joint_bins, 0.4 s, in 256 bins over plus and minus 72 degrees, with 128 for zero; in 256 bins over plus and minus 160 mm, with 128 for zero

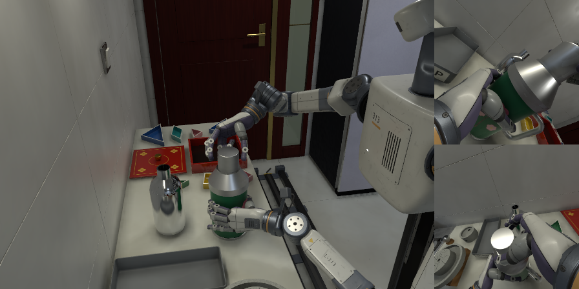R joints 43 58 -33 135 -129 65 -83, 502 -132 256, 21 74 -63, 96 -27 0, 75, tips 15 2 125, 24 92 125, 6 92 125, -10 40 66, -22 39 60. L joints 23 19 -60 109 -31 -32 145, 506 -123 112, 28 -96 -9, -96 -28 0, 96, tips 1 17 119, 22 -99 123, 4 -100 124, -14 -99 120, -31 -125 83. Torso joints 638. Base. Camera 637 697 750, -11 -87 -48, -99 15 -4

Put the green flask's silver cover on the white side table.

128 128 128 128 128 128 128 179 128 131 128 128 124 128 127 124 128 128 128 128 128 128 128 128 128 128 128 128 128 128 229 128 128 128 128 128 128 128 132 128 128 128 128 128 128 128 128 128 128 128
